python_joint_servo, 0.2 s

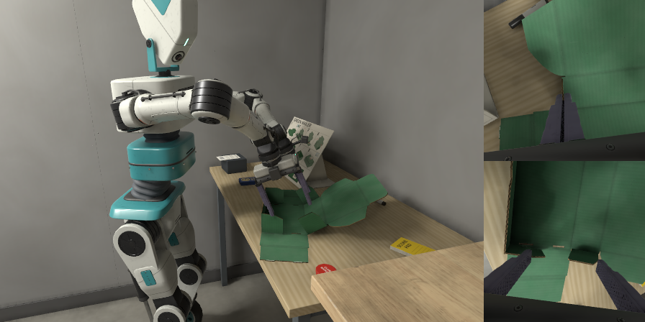R joints 102 32 -121 109 69 -56 -5, 501 -122 887, 35 7 -93, 94 0 35, 117. L joints 84 26 -107 93 -126 67 -99, 572 113 853, 46 5 -89, 2 -100 -4, 2. Torso joints 390. Base. Camera 474 -1093 1342, -13 95 -29, 99 13 -2
right.servo_j([1.777, 0.562, -2.110, 1.908, 1.208, -0.979, -0.089])
right.gripper.move(0.117)
left.servo_j([1.469, 0.450, -1.859, 1.628, -2.197, 1.167, -1.734])
left.gripper.move(0.002)
torso.move(0.390)
base.move(0.000, 0.000, 0.000)

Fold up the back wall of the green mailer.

right.servo_j([1.764, 0.560, -2.121, 1.915, 1.175, -0.975, -0.061])
right.gripper.move(0.118)
left.servo_j([1.430, 0.424, -1.949, 1.790, -2.547, 1.304, -1.407])
left.gripper.move(0.000)
